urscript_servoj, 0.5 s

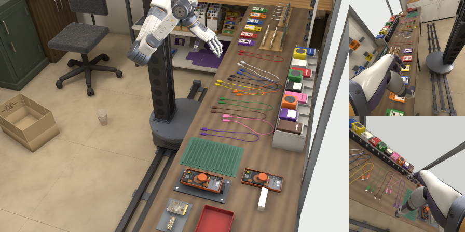R joints -15 59 57 126 75 -101 9, 360 -480 371, 0 0 -100, 100 0 0, 96, tips 15 -12 123, 21 106 124, 4 106 125, -13 107 122, -28 104 102. L joints 56 101 -77 77 139 -89 -87, 280 578 241, -31 -16 -94, -47 88 0, 39, tips 15 -8 120, 16 -81 115, 6 -44 74, -10 -40 66, -21 -39 60. Torso joints 789. Base. Camera 784 -1824 1237, -31 68 -66, 93 36 -6
servoj([-0.2545, 1.0271, 0.9862, 2.1989, 1.3086, -1.7696, 0.1574]) # right
rq_move(0) # right
set_thumb([0.015, -0.012, 0.123]) # right
set_index([0.021, 0.106, 0.124]) # right
set_middle([0.004, 0.106, 0.125]) # right
set_ring([-0.013, 0.107, 0.122]) # right
set_little([-0.028, 0.104, 0.102]) # right
servoj([0.9727, 1.7630, -1.3464, 1.3482, 2.4266, -1.5582, -1.5143]) # left
rq_move(151) # left
set_thumb([0.015, -0.008, 0.120]) # left
set_index([0.016, -0.081, 0.115]) # left
set_middle([0.006, -0.044, 0.074]) # left
set_ring([-0.010, -0.040, 0.066]) # left
set_little([-0.021, -0.039, 0.060]) # left
set_torso([0.789])
set_base([0.000, 0.000, 0.0000])

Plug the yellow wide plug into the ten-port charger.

servoj([-0.2532, 1.0278, 0.9884, 2.1989, 1.3116, -1.7724, 0.1578]) # right
servoj([0.9728, 1.7632, -1.3463, 1.3491, 2.4263, -1.5578, -1.5136]) # left
rq_move(210) # left
set_thumb([0.017, -0.024, 0.106]) # left
set_index([0.017, -0.067, 0.108]) # left
set_ring([-0.010, -0.041, 0.066]) # left
